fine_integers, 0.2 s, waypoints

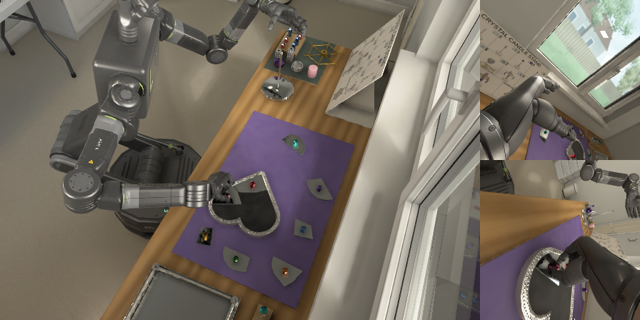R 401 -392 37, 49 0 -87, -1 100 0, 4, tips 15 33 124, 16 58 125, 7 45 63, -10 43 56, -22 42 51. L 582 121 331, 0 -100 -5, -100 0 -5, 96, tips 15 12 123, 21 -106 124, 4 -106 125, -13 -107 122, -28 -104 102. Base. Camera 468 -1047 1193, -2 57 -82, 100 5 1
40056,-39212,3682,-71,26338,45,378,1501,3262,12441,1583,5780,12536,693,4500,6311,-988,4297,5591,-2218,4189,5096,58162,12089,33100,12226,-12880,12194,9600,1503,1197,12309,2112,-10565,12424,397,-10618,12530,-1257,-10690,12154,-2815,-10437,10222,0,0,0

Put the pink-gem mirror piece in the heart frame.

40001,-39303,3485,-32,26419,184,0,1619,4016,12238,1733,5082,12337,686,4451,6331,-997,4314,5576,-2184,4191,5087,58173,12098,33093,12221,-12880,12200,9600,1502,1195,12310,2112,-10562,12425,397,-10616,12531,-1257,-10692,12153,-2814,-10435,10223,-18,2,2
